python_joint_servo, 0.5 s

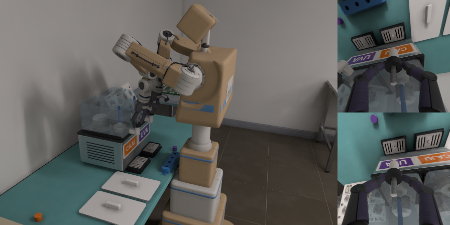R joints 112 -6 -118 118 -65 -6 132, 330 -89 268, 27 -6 -96, 21 98 0, 33, tips 0 -25 145, 0 25 146. L joints 115 1 -124 124 -53 -11 105, 331 95 267, 26 -6 -96, 21 98 -1, 33, tips 0 25 145, 0 -25 146. Torso joints 589. Base. Camera -260 1303 868, 30 -88 -37, -94 -34 3
right.servo_j([1.957, -0.101, -2.059, 2.051, -1.134, -0.100, 2.302])
right.gripper.move(0.033)
right.move_thumb(0.000, -0.025, 0.145)
right.move_index(0.000, 0.025, 0.146)
left.servo_j([2.010, 0.012, -2.156, 2.156, -0.931, -0.197, 1.828])
left.gripper.move(0.033)
left.move_thumb(0.000, 0.025, 0.145)
left.move_index(0.000, -0.025, 0.146)
torso.move(0.589)
base.move(0.000, 0.000, 0.000)

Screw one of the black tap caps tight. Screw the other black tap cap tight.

right.servo_j([1.922, -0.197, -2.035, 1.864, -1.241, 0.076, 2.754])
right.gripper.move(0.018)
right.move_thumb(0.000, -0.014, 0.143)
right.move_index(0.000, 0.009, 0.142)
left.servo_j([1.993, 0.178, -2.197, 2.179, -0.780, -0.204, 1.129])
left.gripper.move(0.018)
left.move_thumb(0.000, 0.017, 0.143)
left.move_index(0.000, -0.011, 0.142)
torso.move(0.591)
